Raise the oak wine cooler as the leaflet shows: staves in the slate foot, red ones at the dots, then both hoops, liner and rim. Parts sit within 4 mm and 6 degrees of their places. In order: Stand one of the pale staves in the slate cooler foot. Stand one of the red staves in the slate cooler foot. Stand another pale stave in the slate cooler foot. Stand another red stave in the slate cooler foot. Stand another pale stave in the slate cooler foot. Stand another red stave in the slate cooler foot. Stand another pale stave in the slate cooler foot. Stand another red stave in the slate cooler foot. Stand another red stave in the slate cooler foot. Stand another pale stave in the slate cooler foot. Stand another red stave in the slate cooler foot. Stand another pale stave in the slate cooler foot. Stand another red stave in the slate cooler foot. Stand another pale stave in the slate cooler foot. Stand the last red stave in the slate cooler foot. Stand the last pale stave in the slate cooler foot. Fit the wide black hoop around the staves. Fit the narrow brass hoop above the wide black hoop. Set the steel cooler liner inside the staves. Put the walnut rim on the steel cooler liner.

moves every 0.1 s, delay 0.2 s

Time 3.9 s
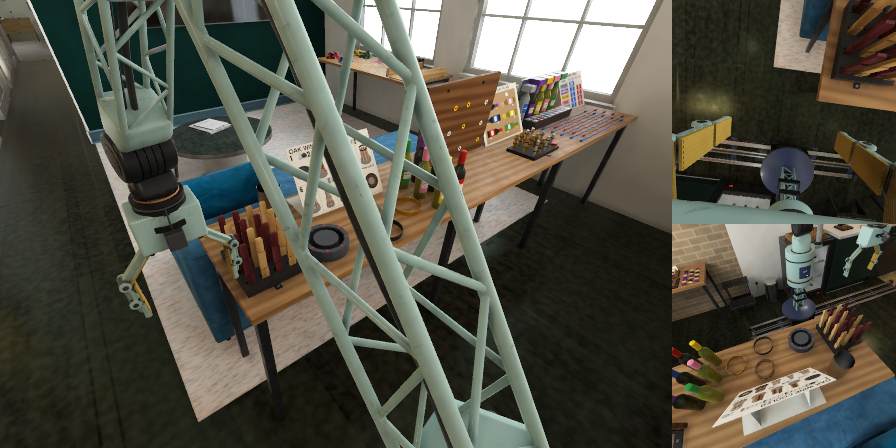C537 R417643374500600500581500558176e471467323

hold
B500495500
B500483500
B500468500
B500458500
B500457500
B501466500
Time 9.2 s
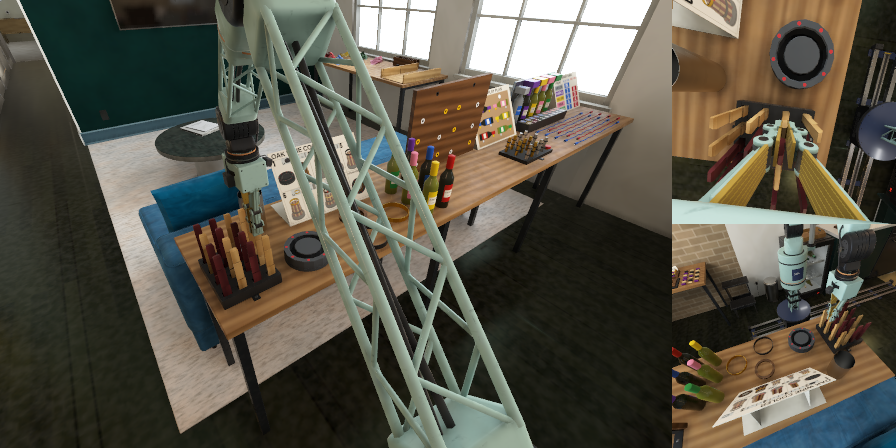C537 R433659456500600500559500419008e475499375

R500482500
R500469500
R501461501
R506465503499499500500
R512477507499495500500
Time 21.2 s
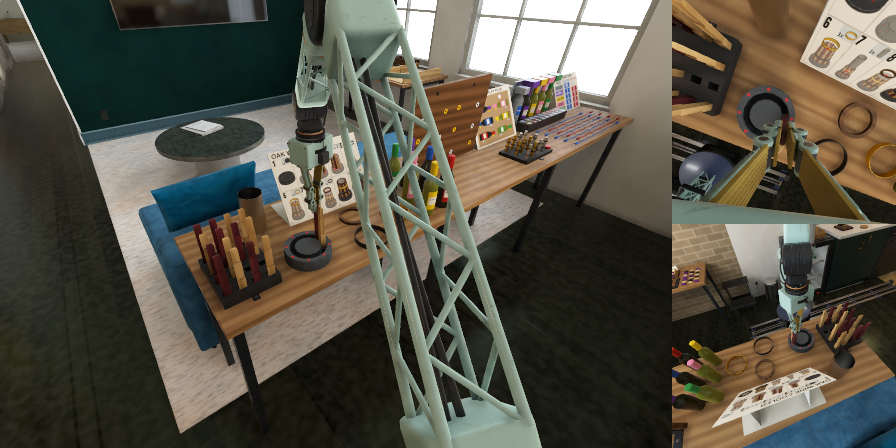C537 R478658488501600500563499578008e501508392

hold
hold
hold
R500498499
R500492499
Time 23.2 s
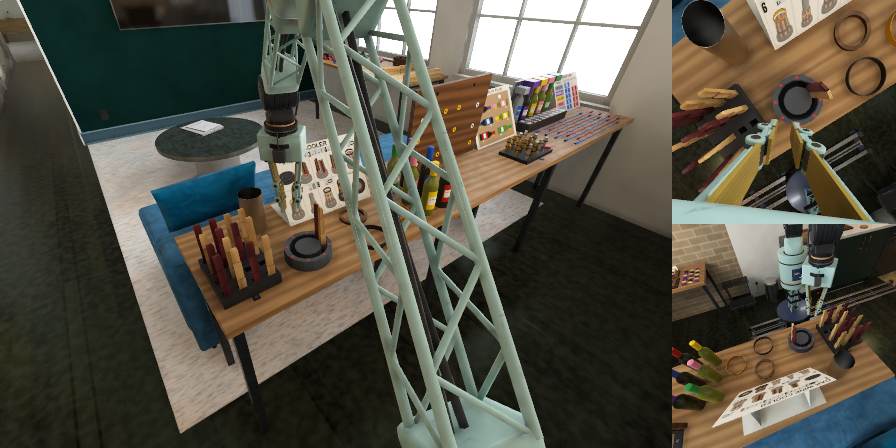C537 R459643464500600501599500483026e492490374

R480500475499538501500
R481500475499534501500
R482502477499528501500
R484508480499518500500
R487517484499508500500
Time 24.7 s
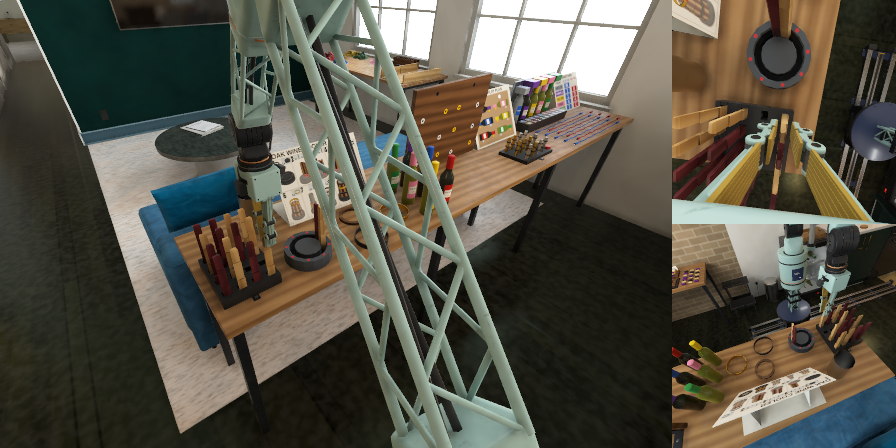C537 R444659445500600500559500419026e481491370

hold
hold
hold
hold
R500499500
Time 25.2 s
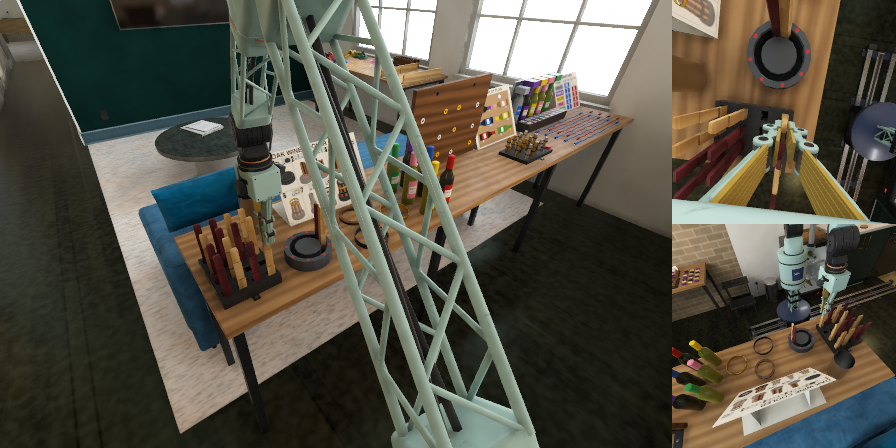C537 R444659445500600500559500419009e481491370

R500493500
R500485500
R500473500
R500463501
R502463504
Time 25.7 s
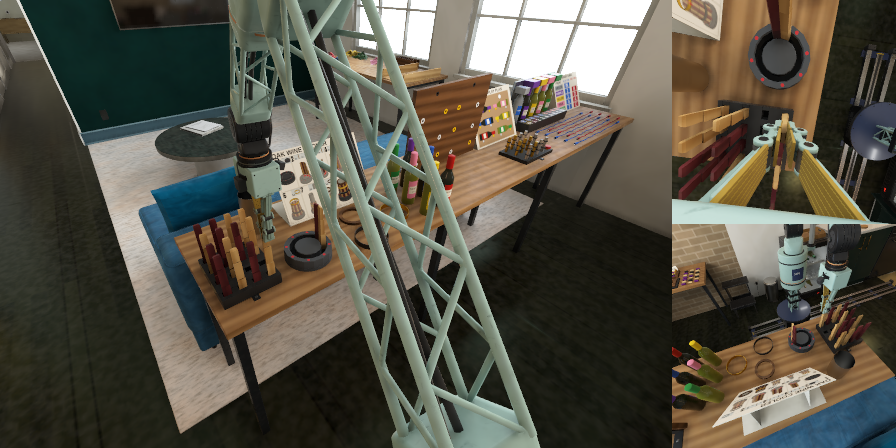C537 R444655445500600500559500419008e482490368

R505473509499498500500
R507488515499489500500
R510496519499478500500
R511501521500469500500
R511502521501463500500
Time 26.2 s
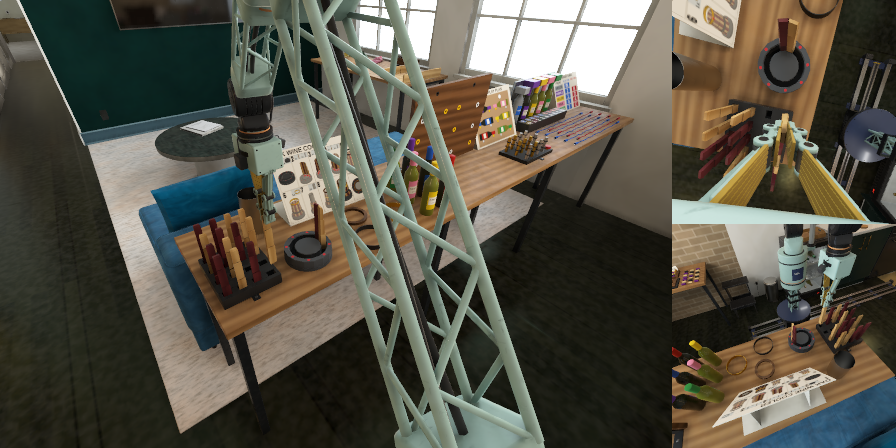C537 R446642449500600500567500426008e485485364

R511502519501461500500
R510502519501461500500
R510502519501461500500
R510502519501461500500
R510502518501461500500
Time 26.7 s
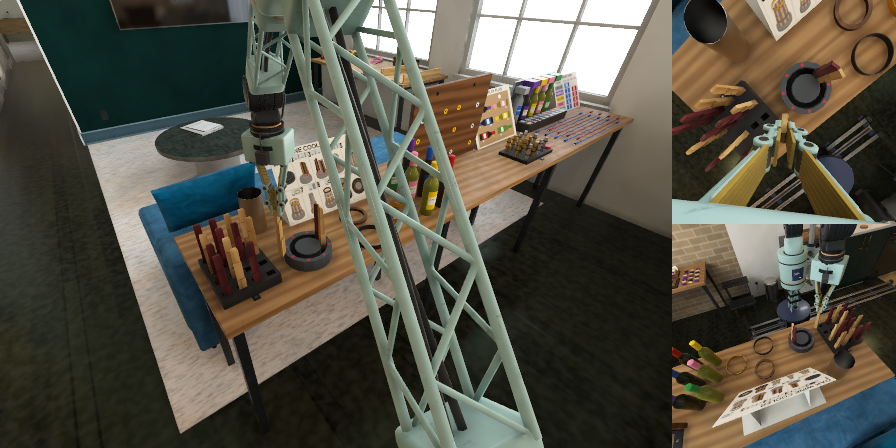C537 R452643459500600499599500484008e488489371

R510502519501461500500
R510501519501461500500
R510501519501460500500
R510502518501461500500
R510503519501461500500
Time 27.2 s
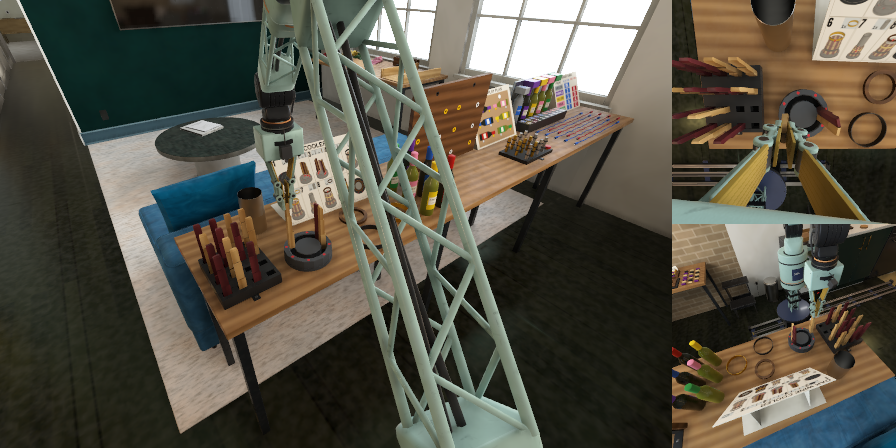C537 R458643470500600499581501559008e491495378

R510502519501463500500
R510502519501467500500
R511502518501477500500
R514503520501487500500
R519504523
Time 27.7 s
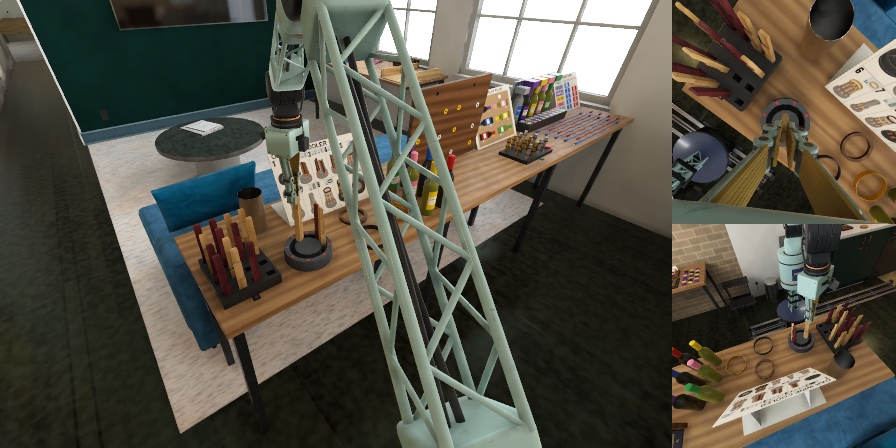C537 R463644479500600499535501594008e493499383

R520506524
R517505518501500500500
R510503510
R505500504
hold
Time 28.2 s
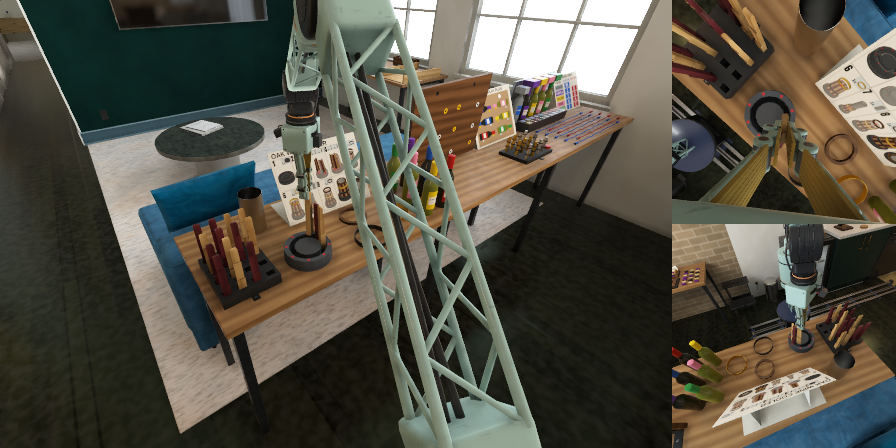C537 R471647490499600499529501596008e499506390

R500500500500500499500
hold
hold
hold
R503504499
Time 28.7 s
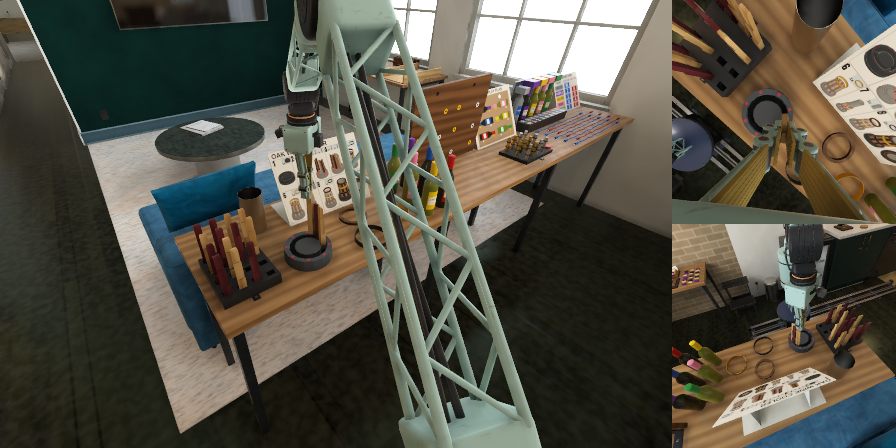C537 R472647490500600500528500596008e498506390

R505509498
R504513499
R501515499
R500516500
R500516500
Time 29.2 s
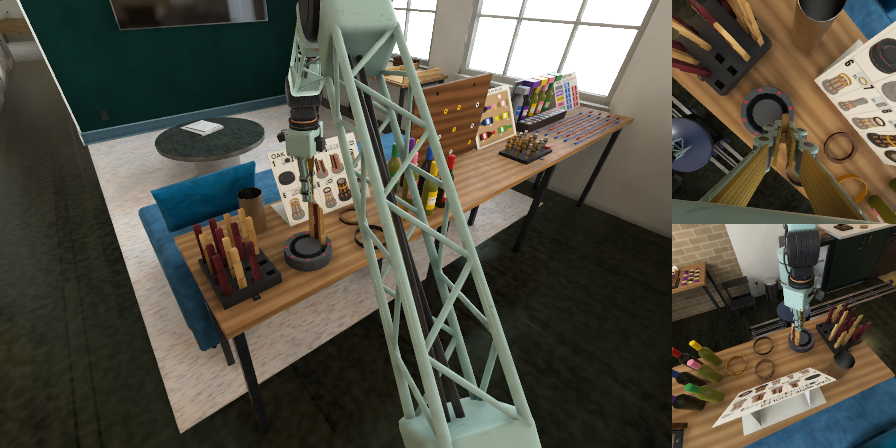C537 R473651489500600500529500596008e499506391

R500513500
R500511500
R500506500
hold
hold
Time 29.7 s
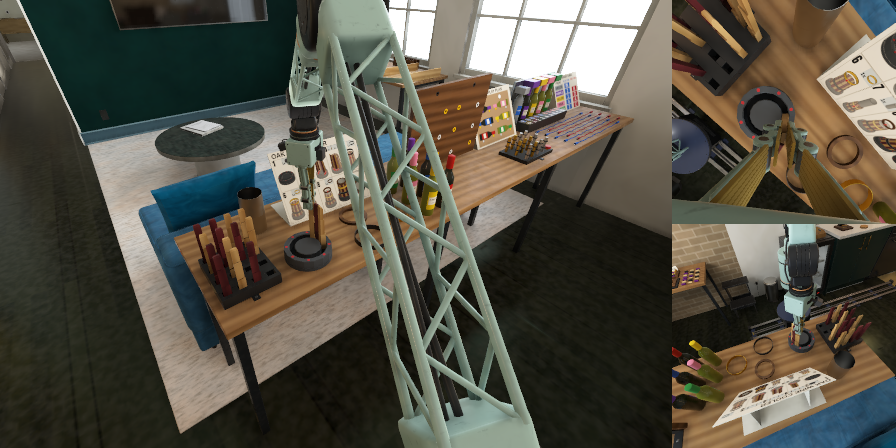C537 R473658489500600500529500596008e498510393

R500501500500500500517
hold
hold
hold
hold
R500499500
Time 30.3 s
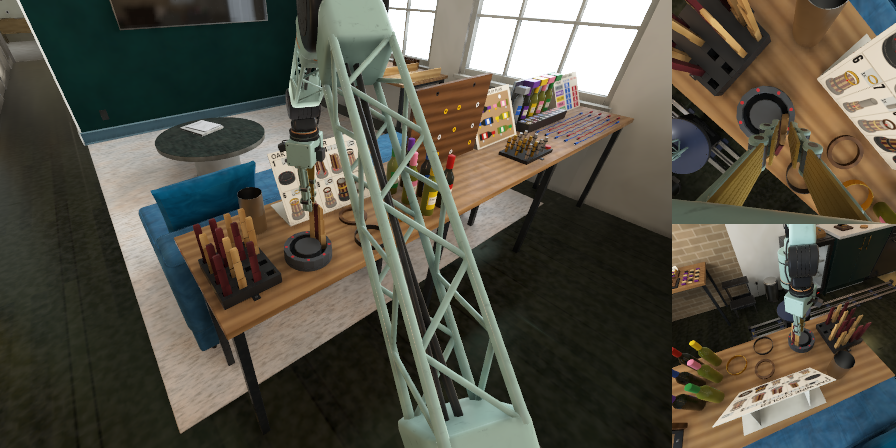C537 R473658489501600500529500596025e498510393

R500495500
R500487500
R499476498
R497466496
R493467491500502500500
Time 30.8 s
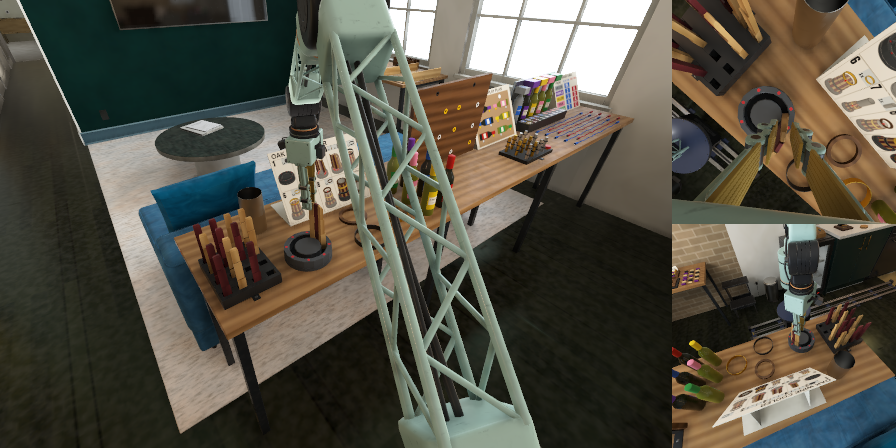C537 R473655489500600500529500596026e498509392

R489478485500506500500
R483491479499515500500
R478497472499527500500
R476500470499535500500
R478500471499538500500
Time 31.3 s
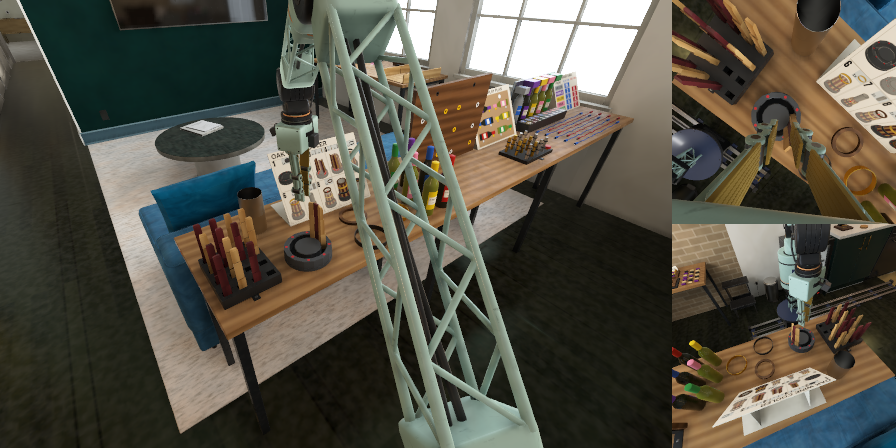C537 R468643482500600500543500590026e497500385

R479500473499539501500
R479500473499539501500
R479499473499538500500
R479501474499538500500
R480500474499539500500
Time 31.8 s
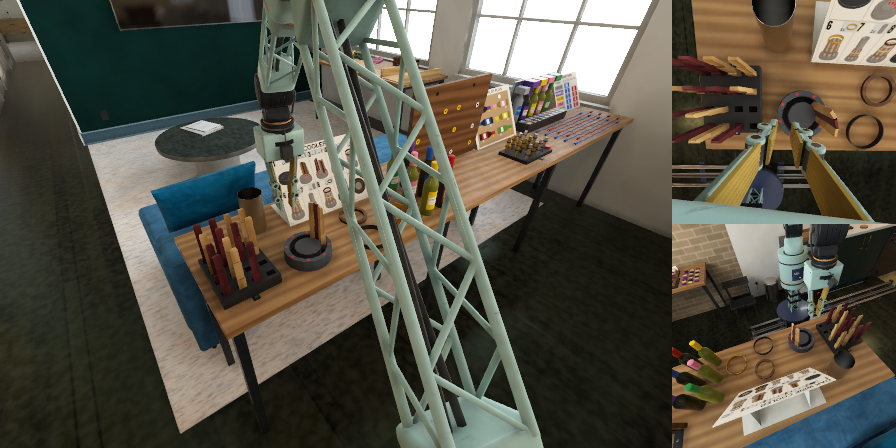C537 R455643466500600501593499536026e490492374

R480499474499539501500
R479500473499539501500
R480500473499538501500
R480499473499538501500
R480500473499538500500
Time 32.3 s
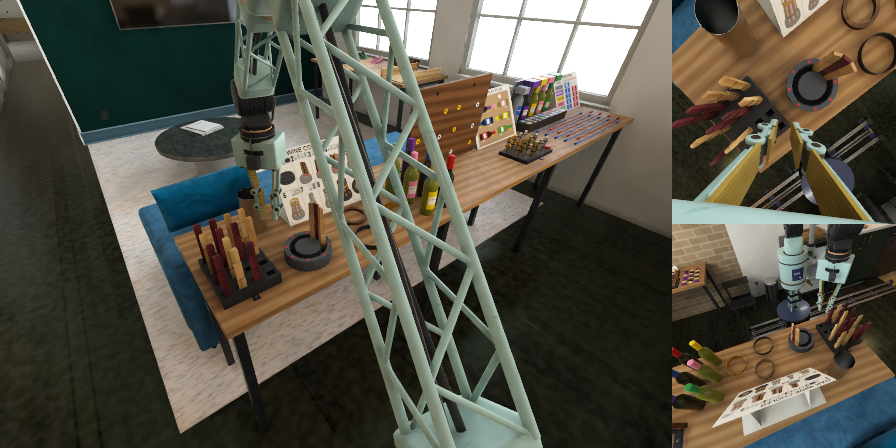C537 R445643453500600501596500473026e485488368

R479500474499535500500
R479501474499529500500
R482506477499520501500
R485513479499510501500
R490524486499504501500
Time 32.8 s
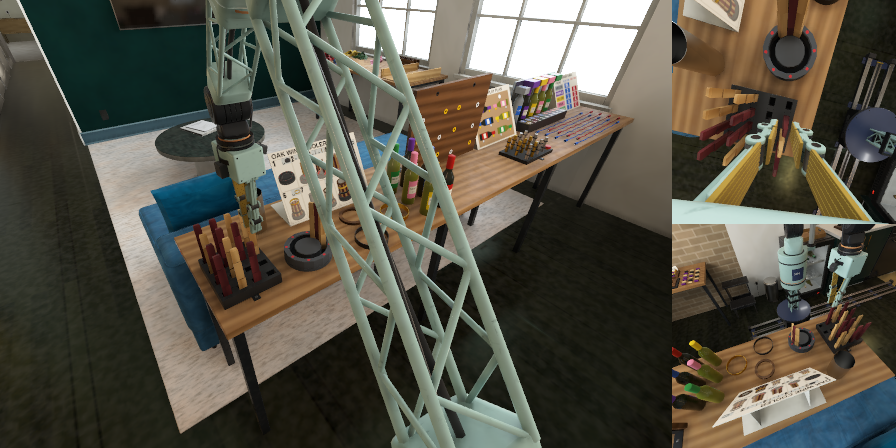C537 R434644440501600501564500423026e479484360

R494534493
R498533499
R500524500
R501511500
hold
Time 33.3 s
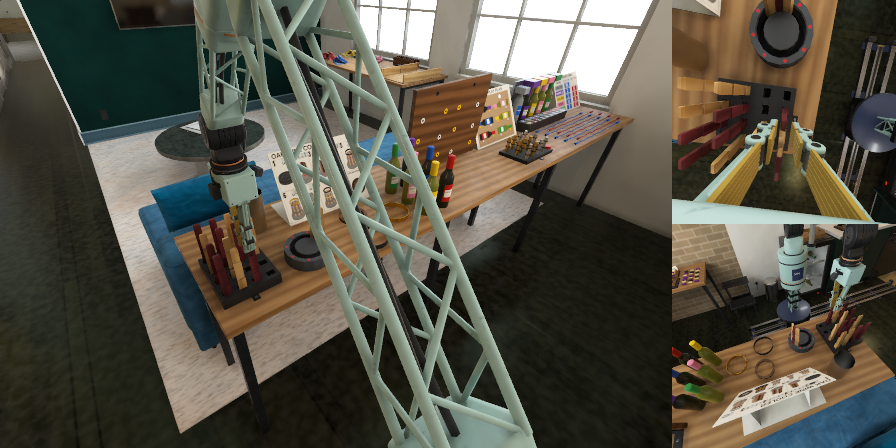C537 R431657435500600500559500419026e474489362

R500501500
hold
hold
hold
R499500501
R499500502500500500474
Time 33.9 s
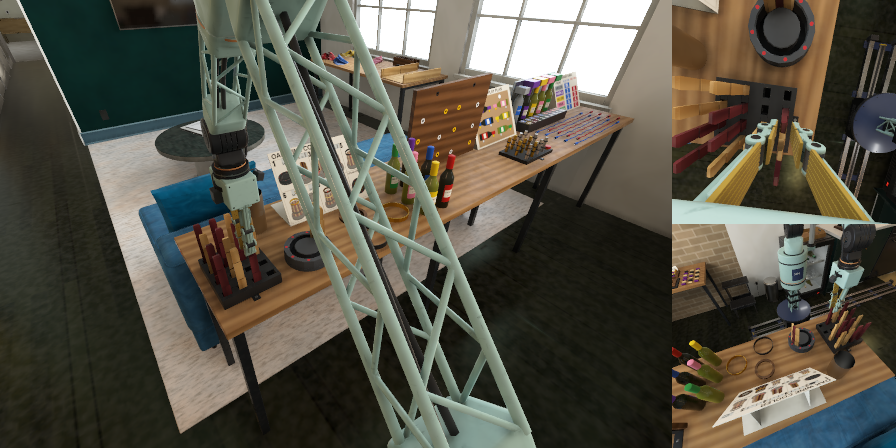C537 R431659435500600500559500419026e473490364

hold
hold
hold
hold
hold
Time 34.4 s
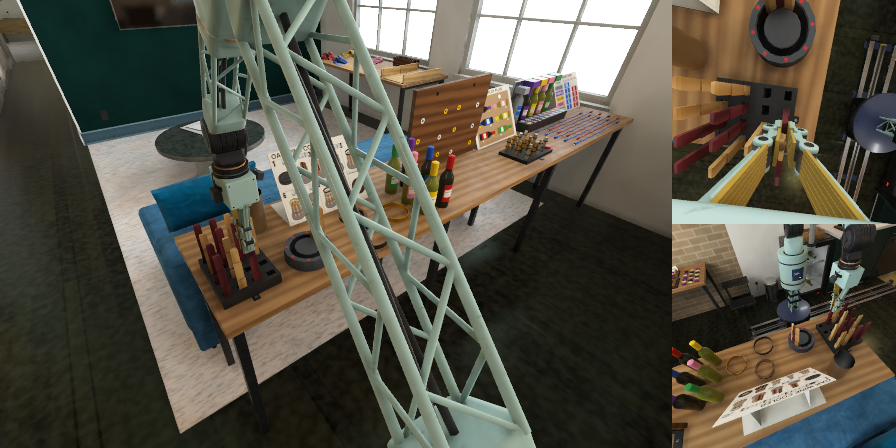C537 R431659435500600500559500419009e473490364

R500499500
R500492500
R500482500
R500468500
R501459501
R507464505499498499500
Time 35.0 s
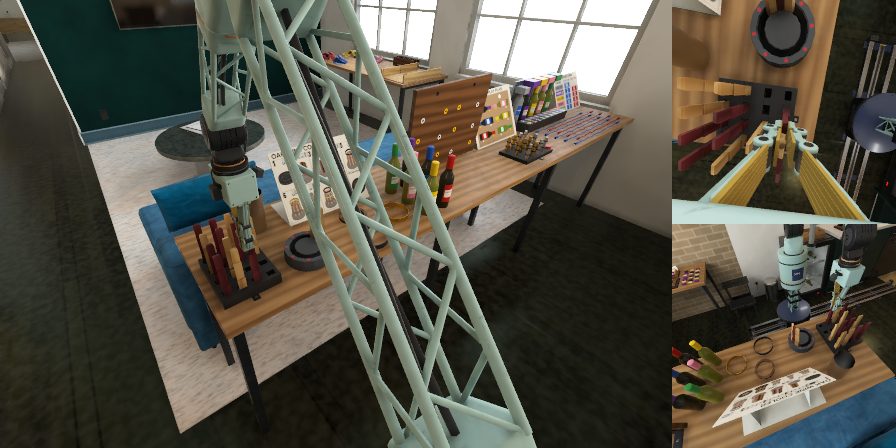C537 R431656435500600500559500419008e474489363

R515478511499494499500
R526494519499485500500
R534500524500475500500
R538503527500468500500
R538504527501465499500
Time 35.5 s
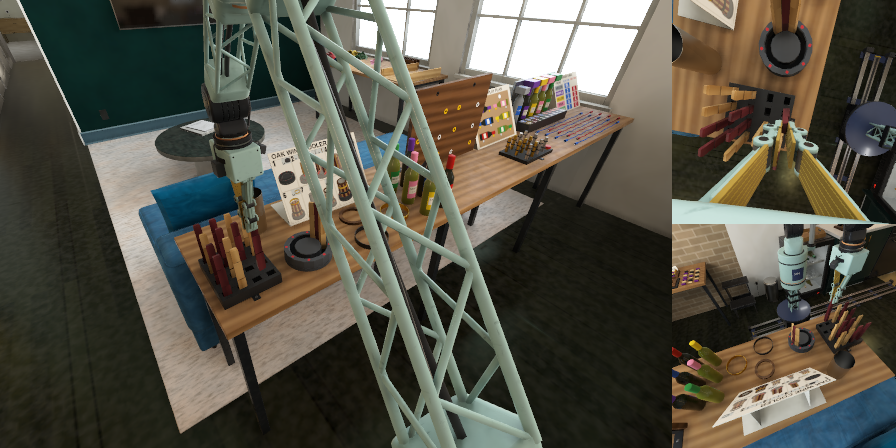C537 R436642439500600500567500426008e481483359

R538504526501464499500
R537503526501464499500
R537503526501466499500
R535503525501471499500
R533504524501479499500
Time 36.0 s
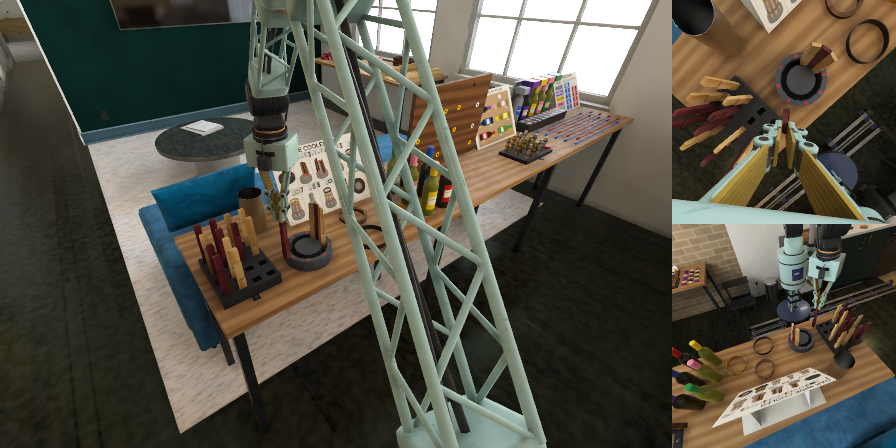C537 R458643455499600499599501485008e493486369

R534504524501489499500
R536504525
R535503526
R531504523
R523504517
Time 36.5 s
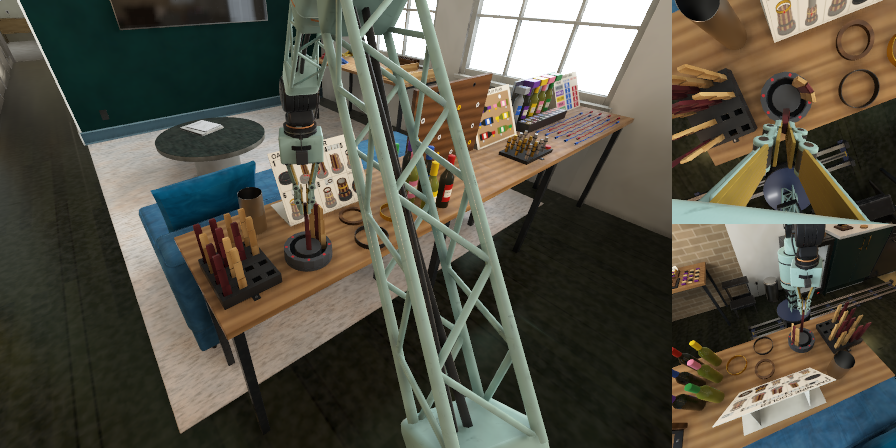C537 R476645467500600499599500511008e502491377

R515502510
hold
R501500501
hold
hold
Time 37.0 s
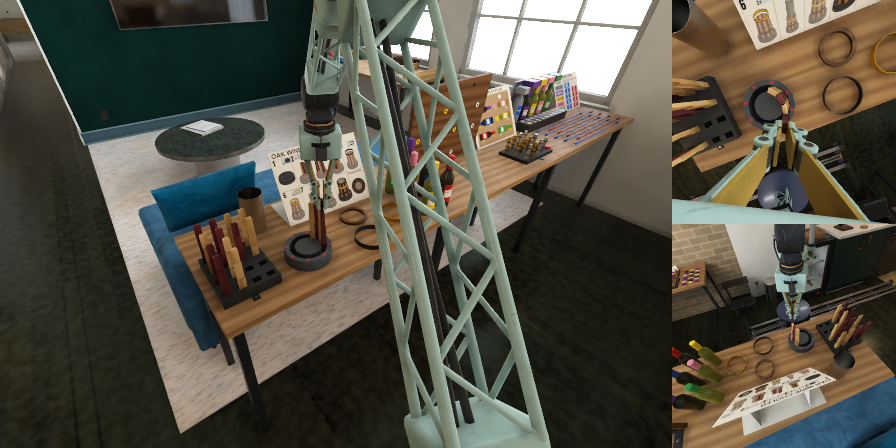C537 R485647474500600499599500510008e506493380

R500504503
R499509506
R499514505
R499515502
R500515500
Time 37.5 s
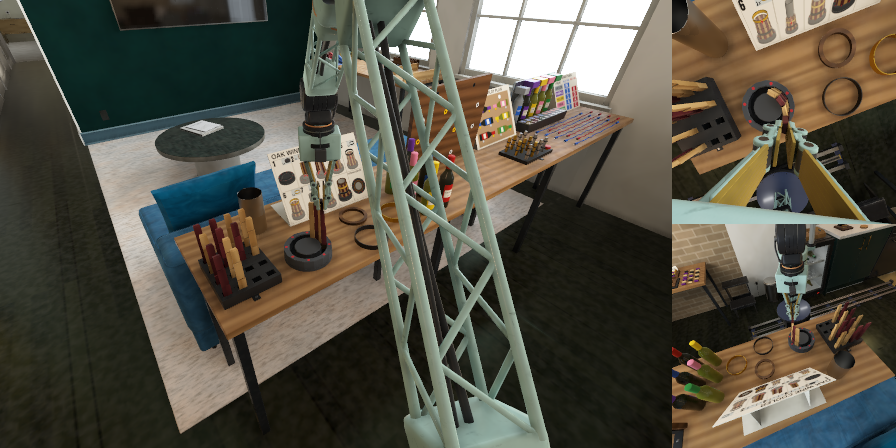C537 R485649475500600500599500510008e505496383

R500516499
R500515500
R500511500
R500506500
hold
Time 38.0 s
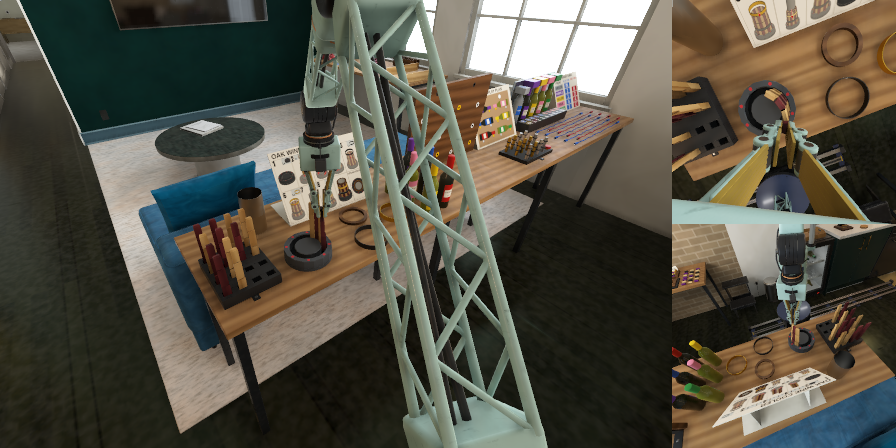C537 R485656475500600500599500510008e505499385

hold
R500501500500500500517
R500501500
hold
hold
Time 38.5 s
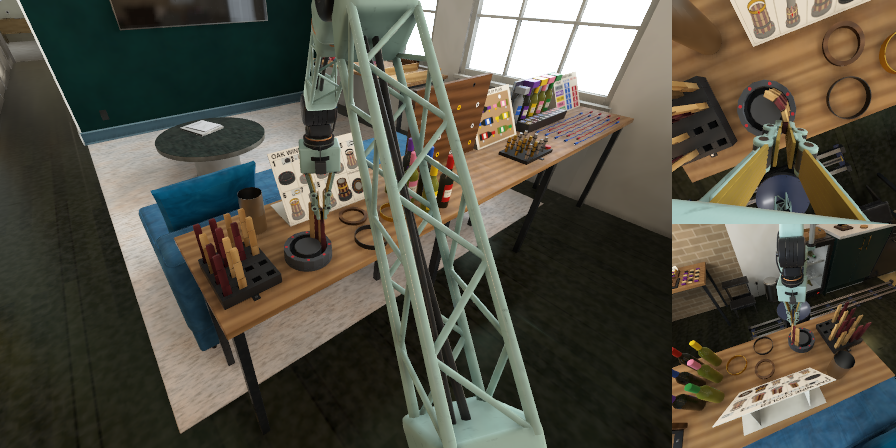C537 R485658475500600500599500510009e504499386

R500498500
R500492500
R499483500
R497471500
R492465499
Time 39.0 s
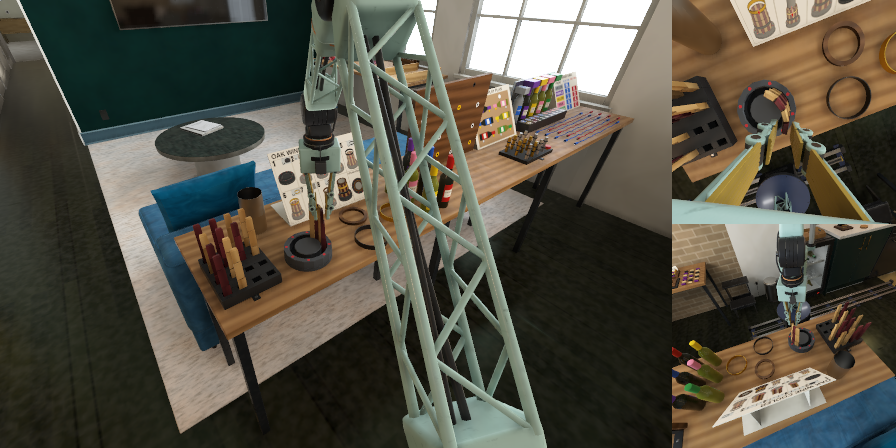C537 R485657475500600500599500510026e505499385

R481472497500503500500
R470485495500509500500
R456497494500519500500
R447499493499528500500
R442500492500533500500
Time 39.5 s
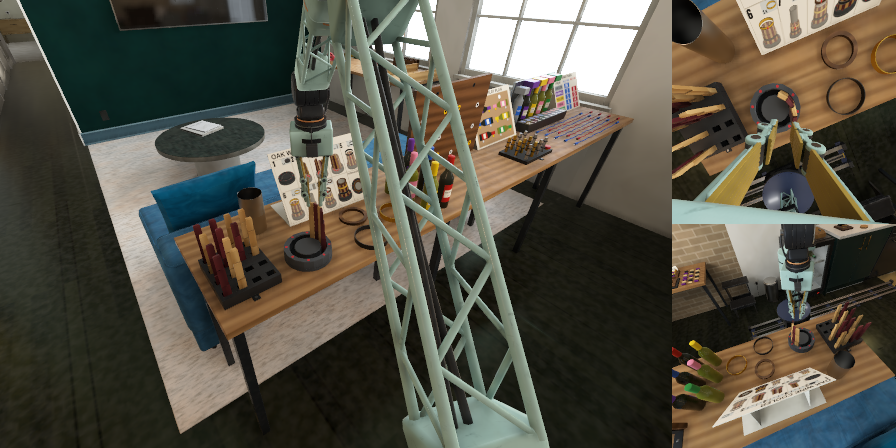C537 R477644474500600501600500505026e502493379

R442502492500535500500
R443500491500535501500
R443500492500535502500
R446500493500531502500
R452501493500526501500
